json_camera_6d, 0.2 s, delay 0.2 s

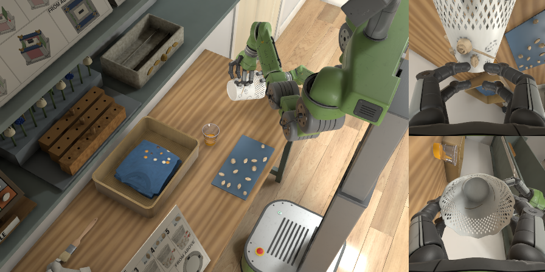R 227 -226 2028, -89 23 -40, 26 -46 -85, 112, tips 18 -64 147, 18 64 147, -18 64 147, -18 -62 147. L 138 -233 1940, -33 68 66, 42 73 -55, 20, tips 19 18 130, 18 -18 131, -18 -18 131, -18 18 130. Base. Camera 1606, 3 -62 -78
{"right": {"position": [0.227, -0.226, 2.028], "rotation": [0.382, 0.857, -0.345, 0.262, -0.459, -0.849], "gripper": 0.112, "thumb": [0.018, -0.064, 0.147], "index": [0.018, 0.064, 0.147], "middle": [-0.018, 0.064, 0.147], "ring": [-0.018, -0.062, 0.147]}, "left": {"position": [0.138, -0.233, 1.940], "rotation": [0.849, -0.093, 0.521, 0.415, 0.727, -0.547], "gripper": 0.020, "thumb": [0.019, 0.018, 0.130], "index": [0.018, -0.018, 0.131], "middle": [-0.018, -0.018, 0.131], "ring": [-0.018, 0.018, 0.130]}, "base": [0.000, 0.000, 0.000]}

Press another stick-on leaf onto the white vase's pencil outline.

{"right": {"position": [0.227, -0.226, 2.028], "rotation": [0.381, 0.858, -0.346, 0.265, -0.459, -0.848], "gripper": 0.097, "thumb": [0.018, -0.034, 0.150], "index": [0.019, 0.024, 0.148], "middle": [-0.017, 0.025, 0.148], "ring": [-0.017, -0.025, 0.148]}, "left": {"position": [0.138, -0.231, 1.943], "rotation": [0.848, -0.093, 0.521, 0.415, 0.728, -0.545], "gripper": 0.020, "thumb": [0.019, 0.018, 0.130], "index": [0.018, -0.018, 0.131], "middle": [-0.018, -0.018, 0.131], "ring": [-0.018, 0.018, 0.130]}, "base": [0.000, 0.000, 0.000]}
